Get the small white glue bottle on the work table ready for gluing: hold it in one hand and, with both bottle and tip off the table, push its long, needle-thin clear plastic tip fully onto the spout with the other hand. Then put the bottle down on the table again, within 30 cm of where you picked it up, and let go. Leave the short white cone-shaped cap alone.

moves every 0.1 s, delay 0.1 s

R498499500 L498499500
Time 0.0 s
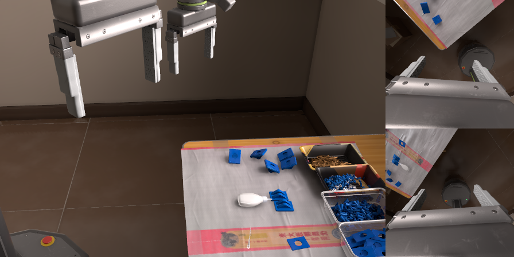C533 R476558361500600500434500425110e409530375 L499592464500600500434500425110e454551520

R498501500 L498501500
R498506500e501504498 L499506500e501508497
R498512500e501511498 L499512500e502515498
R498518500e501517498 L499518500e502520498
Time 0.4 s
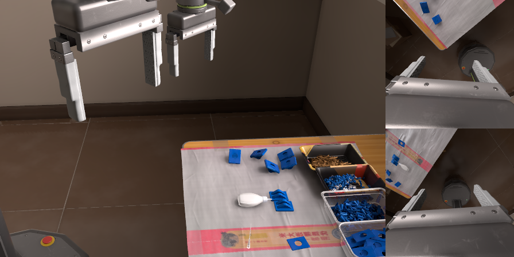C533 R476560361500600500434500425110e409531375 L499595464500600500434500425110e453553520

R498523500e501520499 L499522500e500523497
R498526500e500521499 L498525500e498525496
R498523500e501519499 L498523500e499523497
R497519500e501518498 L498520500e501521497
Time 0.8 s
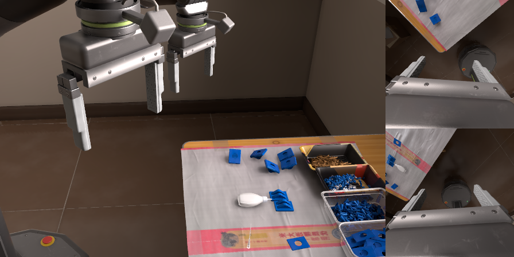C533 R476572361500600500434500425110e409543376 L499606464500600500434500425110e453565519

R497519500e501518498 L499518500e501521498
R498519500e501517498 L499518500e501521498
R499519500e501517498 L499519500e501521498
R498519500e502517498 L499519500e501521498
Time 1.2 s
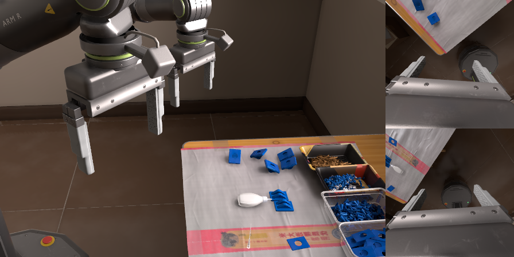C533 R476580361500600500434500425110e409550376 L499614464500600500434500425110e453571519

R498520500e501518498 L498519500e501521498
R498519500e501518498 L498519500e501521498
R498519500e501518498 L499519500e501521498
R498519500e501518498 L499519500e501521498
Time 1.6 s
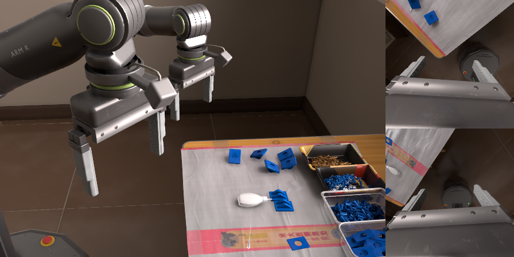C533 R476589361500600500434500425110e409559376 L499623464500600500434500425110e453580519

R498517500e502517498 L499517500e502520499
R498511500e502514497 L499511500e504516500
R498504500 L499504500
hold
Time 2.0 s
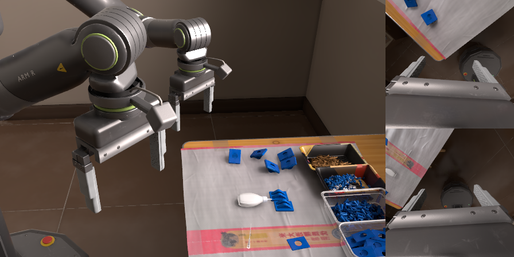C533 R476596361500600500434500425110e409567375 L499630464500600500434500425110e454588520

hold
hold
hold
R500501500501498498460 L501500493499500499460
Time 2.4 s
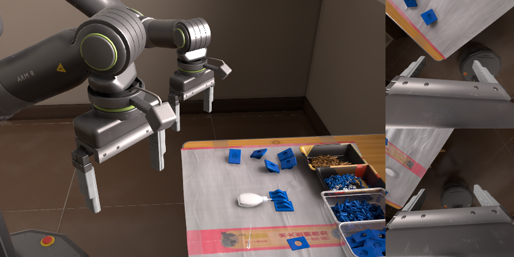C533 R476595361500600500434500425110e409567375 L499630464500600500434500425110e454589520

R502501500502496497460 L505501485499500498460
R504502500503492495460 L510501473498500497460
R506502500504489493460 L513501463497500496460
R507503500505488491460 L516502457496500496460
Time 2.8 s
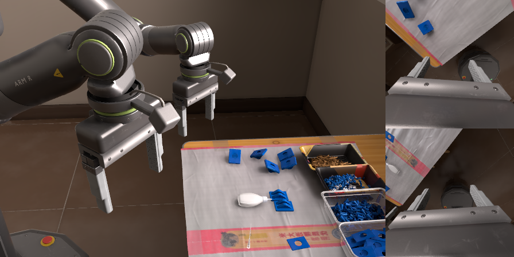C533 R478596361505600504442506419086e409568375 L502630455503600497434500425083e454593513

R508503501505487490460 L518503454496500495460
R509502502505487490462 L518503453496500495465
R509502501505488489500 L517502453496500495500
R508503501505488489500 L518502453496500494500
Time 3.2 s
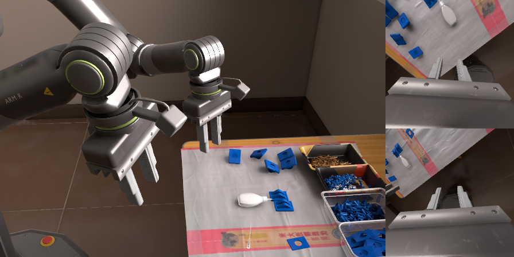C533 R483598361518597514460520411028e407571372 L511632435509599492434500425027e456599492

R508502501504488488500 L518502453496500494500
R509501501503488487500 L518502453495500495500
R510502501503489487500 L518502453495500495500
R510503501504490487500 L518502453496500494500
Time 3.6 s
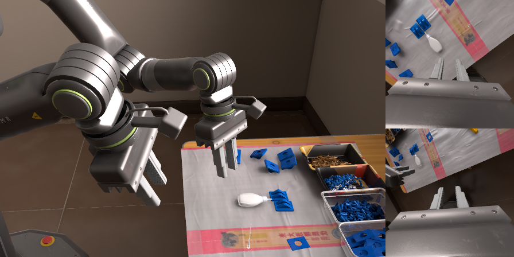C533 R487599361532592524482531407026e404574370 L519634414516598485434500425026e458599473

R509502501503490486500 L517503454496500494500
R509502501502491486500 L515506458495500494500
R508501501502493488500 L514509464494500494500
R505500501502495491500 L510509475495499495500
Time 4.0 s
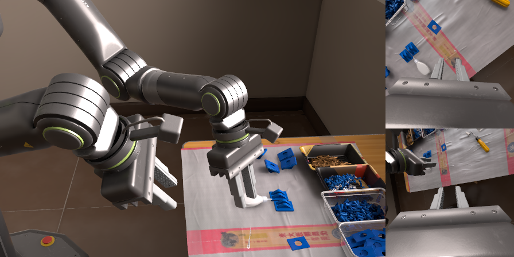C533 R492600362546583533502536407026e401577368 L527636394524595479434500425026e460595457

R503500501501497494500 L506508485497499496500
R501500500500498497500 L502505493
R499499500 L500501498499500499500
hold
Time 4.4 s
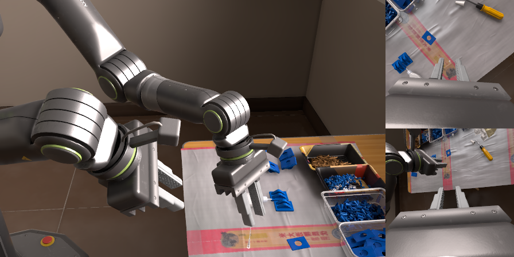C533 R494601362550579536509537407026e400578367 L530640388528593476435500424026e460593451

hold
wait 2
R497499500 L498498501
R496499501 L497497501
hold
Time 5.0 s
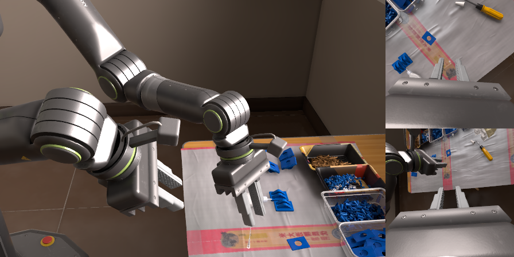C533 R494601362550579536509537407026e400578367 L530640389528593475435500424026e460594452

R498498500
hold
hold
L498503500500500500497
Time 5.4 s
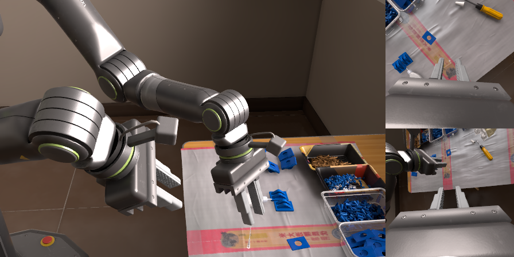C533 R493600362550579536509537407026e400578367 L529639389528593475435500424026e460594452

L498507500
L497512500
L497514499
L497515500500501500497
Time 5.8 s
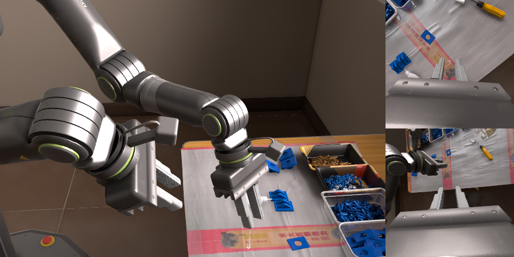C533 R493600362550579536509537407026e400578367 L529643389528593475435500424023e459594452

L498513500
L498510500
L498505500
L499501501
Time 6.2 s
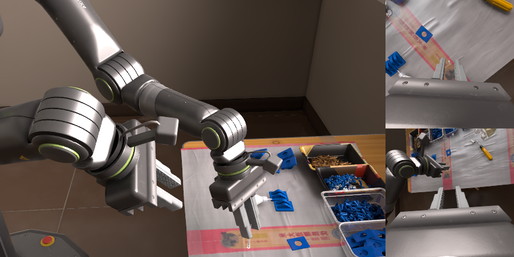C533 R493600362550579536509537407026e400578367 L529649388528593475434500425020e458594451

hold
hold
L498499500500500500497
hold
hold
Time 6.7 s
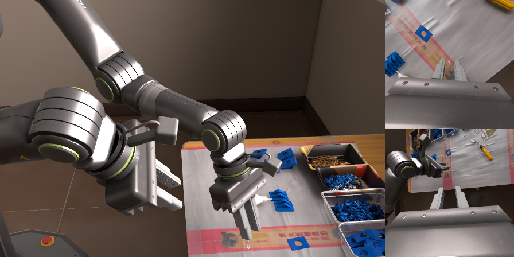C533 R493600362550579536509537407026e400578367 L529650388528593475434500425020e458595451

hold
L499498500500500499497
hold
L498499500500500500497
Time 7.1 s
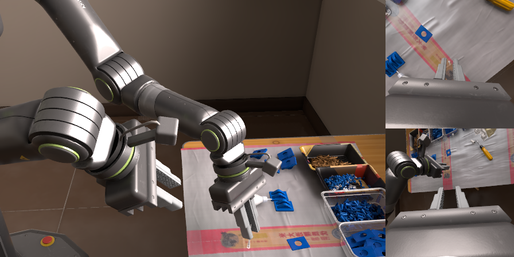C533 R493600362550579536509537407026e400578367 L529650388528593475434500425014e458595451

hold
L499498500500500500497
hold
L499499501500500500497
